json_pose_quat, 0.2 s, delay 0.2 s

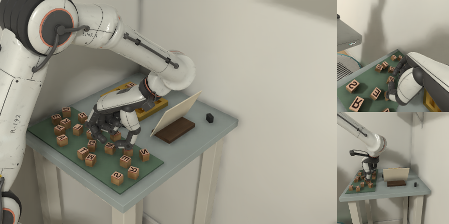R 487 22 26, -13 4 -99, -15 99 6, 11, tips 25 44 155, 25 90 157, 9 62 105, -14 57 94, -30 55 85. Camera -270 -539 769, 74 38 -55, 49 -87 6
{"arm": {"position": [0.487, 0.022, 0.026], "rotation": [0.063, 0.078, -0.995, -0.026], "gripper": 0.011, "thumb": [0.025, 0.044, 0.155], "index": [0.025, 0.090, 0.157], "middle": [0.009, 0.062, 0.105], "ring": [-0.014, 0.057, 0.094], "little": [-0.030, 0.055, 0.085]}}

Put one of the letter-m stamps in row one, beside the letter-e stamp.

{"arm": {"position": [0.487, 0.022, 0.024], "rotation": [0.062, 0.080, -0.994, -0.027], "gripper": 0.005, "thumb": [0.024, 0.049, 0.154], "index": [0.025, 0.086, 0.157], "ring": [-0.014, 0.057, 0.093], "little": [-0.030, 0.056, 0.084]}}
